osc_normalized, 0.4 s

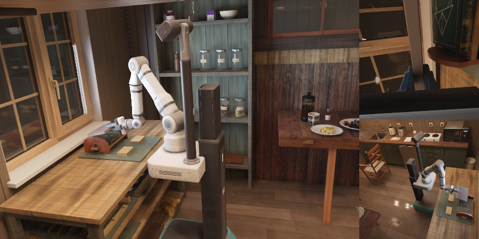R 575 -110 191, 98 5 -21, -21 0 -98, 17. Base. Camera -544 1522 839, 34 -89 -31, -94 -33 -7

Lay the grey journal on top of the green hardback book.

[-0.002, -0.160, -0.006, 0.001, 0.004, 0.003, 1.00, 0.000, 0.000, 0.000]
